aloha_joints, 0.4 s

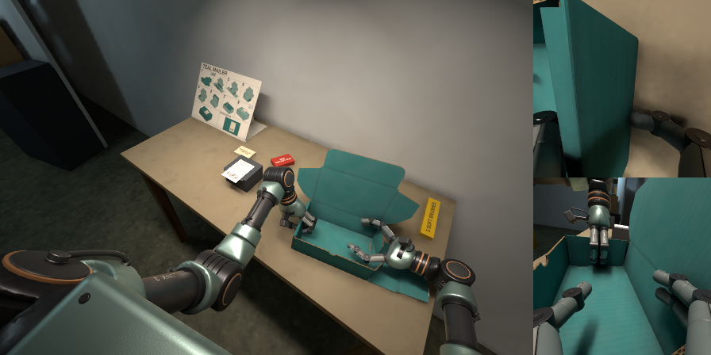R joints 20 6 62 86 -77 -17, 573 -68 73, 24 95 -20, 96 -21 20, 76, tips 0 -46 146, 12 45 147, -12 48 146. L joints 26 -5 73 20 -97 -85, 552 107 10, 0 -41 -91, 0 91 -41, 15, tips 0 16 127, 12 -16 130, -12 -15 131. Torso joints 779. Base. Camera 121 36 693, 63 30 -71, 43 -90 0
[0.455, -0.079, 1.267, 0.356, -1.701, -1.485, 0.12, 0.000, 0.016, 0.127, 0.012, -0.016, 0.130, -0.012, -0.015, 0.131, 0.356, 0.106, 1.078, 1.496, -1.348, -0.297, 0.60, 0.000, -0.046, 0.146, 0.012, 0.045, 0.147, -0.012, 0.048, 0.146, 0.779, 0.000, 0.000, 0.000]

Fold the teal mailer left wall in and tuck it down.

[0.457, 0.004, 1.218, 0.599, -1.664, -1.505, 0.00, 0.000, 0.006, 0.123, 0.012, -0.006, 0.126, -0.012, -0.003, 0.125, 0.370, 0.103, 0.969, 1.561, -1.356, -0.349, 0.60, 0.000, -0.046, 0.146, 0.012, 0.045, 0.147, -0.012, 0.048, 0.146, 0.778, 0.000, 0.000, 0.000]
